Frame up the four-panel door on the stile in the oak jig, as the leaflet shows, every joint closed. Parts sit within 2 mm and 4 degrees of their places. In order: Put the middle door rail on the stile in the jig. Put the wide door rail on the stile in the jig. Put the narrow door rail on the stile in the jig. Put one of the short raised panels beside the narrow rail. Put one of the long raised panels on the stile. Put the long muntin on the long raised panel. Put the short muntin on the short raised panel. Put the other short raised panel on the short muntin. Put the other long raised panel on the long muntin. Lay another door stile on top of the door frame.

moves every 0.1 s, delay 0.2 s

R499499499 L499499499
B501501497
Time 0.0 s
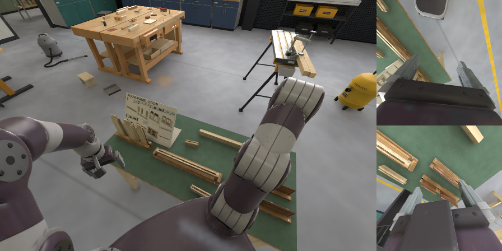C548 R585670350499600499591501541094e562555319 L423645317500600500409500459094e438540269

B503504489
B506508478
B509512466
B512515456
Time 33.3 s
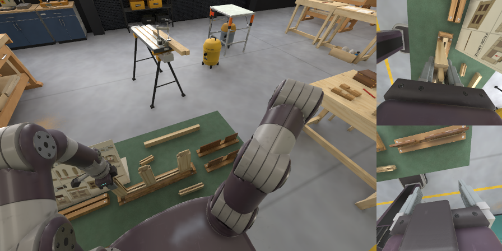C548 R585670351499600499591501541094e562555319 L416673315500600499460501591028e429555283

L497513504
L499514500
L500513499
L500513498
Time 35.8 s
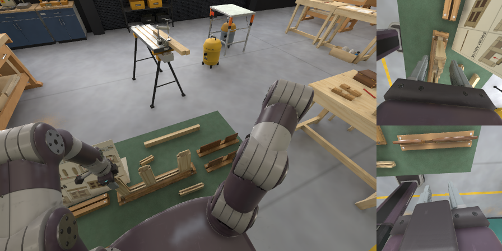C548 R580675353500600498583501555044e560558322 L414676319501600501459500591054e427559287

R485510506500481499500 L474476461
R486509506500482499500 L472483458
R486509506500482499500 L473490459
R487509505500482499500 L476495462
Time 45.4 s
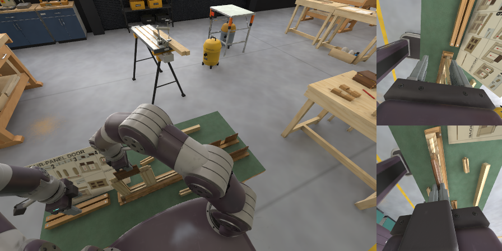C548 R436662327508600504460500591006e481561302 L395660290501600500459500591054e424546262

R501537500
R501540500
R502543499
R502543499
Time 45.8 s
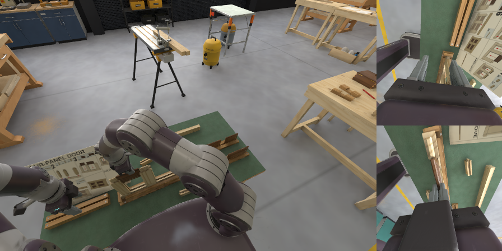C548 R436674327509600503460500591006e477567304 L395660290501600500459500591054e424546262

R502542499
R501540499
R501533500
R501527499
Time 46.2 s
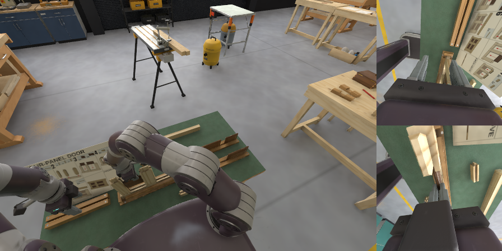C548 R436692327509600503460500591006e471579307 L395660290501600500459500591054e424546262

R501521499
R500515499
R500508499500500501500
R501503499
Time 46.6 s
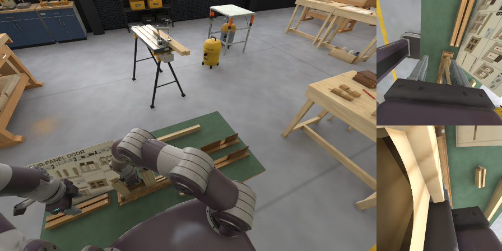C548 R436704327509600504460500592007e468589308 L395660290501600500459500591054e424546262

hold
hold
R501501500499500501538
R501500499
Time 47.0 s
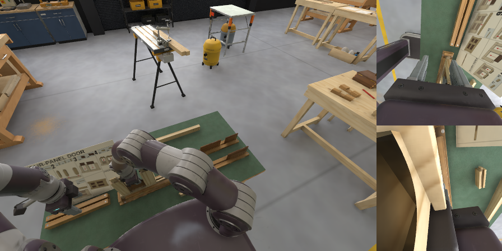C548 R435704327509600504460500592006e467590308 L395660290501600500459500591054e423546263

R501499499500500501500
hold
hold
hold
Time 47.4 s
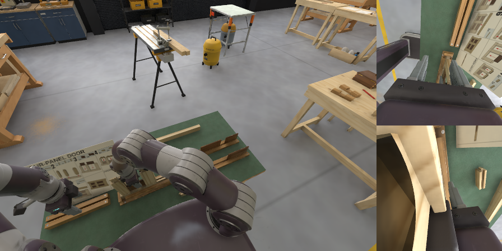C548 R436704327508600504460500592044e468589308 L395660290501600500459500591054e424546262

R501499500
hold
hold
hold
R502483499
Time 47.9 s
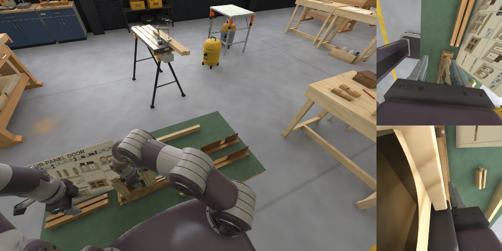C548 R436704327508600504460500592044e468589308 L395660290501600500459500591054e424546262

R502465500
R501452500
R502446500
R506443501
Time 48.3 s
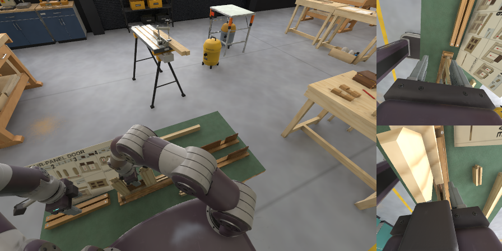C548 R436695327508600504460499591044e470584307 L395660290501600500459500591054e424546262

R513447503
R527458508
R541470514
R550481518
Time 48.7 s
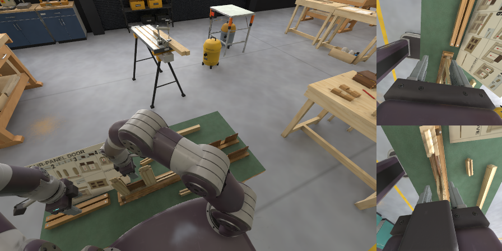C548 R439673328507600504460499591044e478568305 L395660290501600500459500591054e424546262

R554487519
R555490519
R555492518500500498500
R556493518
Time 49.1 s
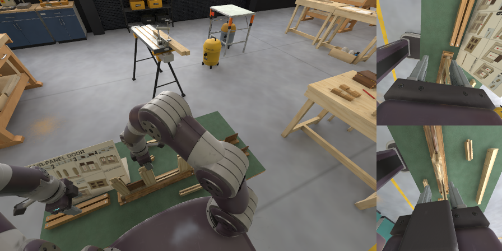C548 R461665337507600504460499591044e494555308 L395660290501600500459500591054e423546262

R556495519
R556498519
R556500519
R556502519
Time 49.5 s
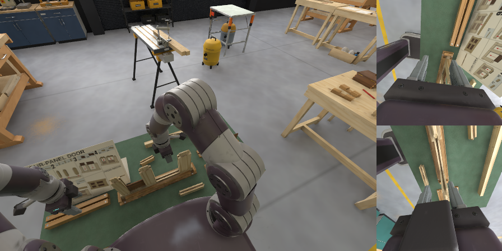C548 R481663344507600503460500591044e503551310 L395660290501600500459500591054e423546262

R555504519
R555506519501500498500
R556508518
R554510518
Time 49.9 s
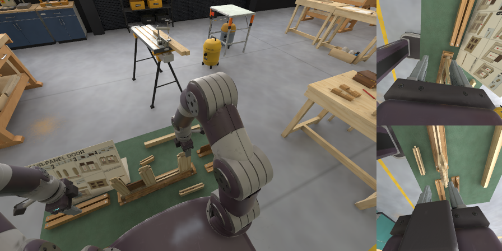C548 R506665353507600503460500591044e517549316 L395660290501600500459500591054e423546262

R554513518
R554516518
R552517517
R552519517
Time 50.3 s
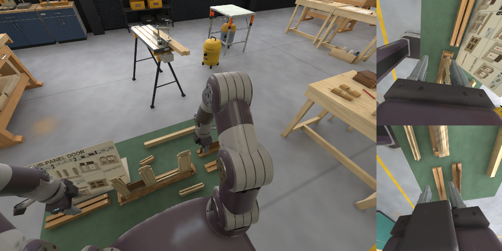C548 R525670360507600503460500591044e525552322 L395660290501600500459500591054e423546262

R551521517501500498500
R551523517
R550524517
R550525516
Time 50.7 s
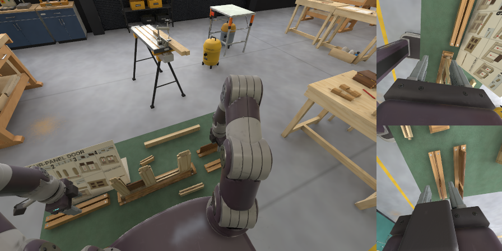C548 R547680368508600503460500591044e539561333 L395660290501600500459500591054e423546262

R548526516
R547527515
R547528515
R544527514
